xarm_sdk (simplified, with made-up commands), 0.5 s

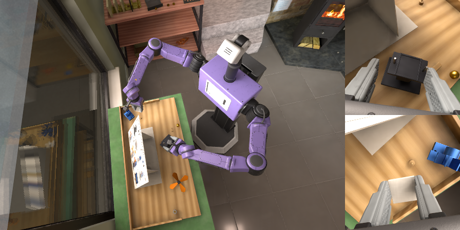R 542 -310 183, 11 7 -99, 53 -85 0, 38. L 533 -1 146, 16 -70 -69, -97 -23 0, 70. Base. Camera 633 308 1314, -19 -35 -92, -76 64 -9
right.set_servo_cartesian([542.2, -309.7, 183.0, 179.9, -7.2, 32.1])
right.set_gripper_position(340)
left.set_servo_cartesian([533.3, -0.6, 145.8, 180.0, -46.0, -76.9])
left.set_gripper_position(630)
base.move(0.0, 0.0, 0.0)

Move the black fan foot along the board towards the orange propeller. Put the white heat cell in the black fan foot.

right.set_servo_cartesian([516.6, -151.7, 187.5, 180.1, -6.9, 15.3])
right.set_gripper_position(250)
left.set_servo_cartesian([627.0, 145.0, 161.0, 179.9, -46.0, -37.4])
left.set_gripper_position(327)
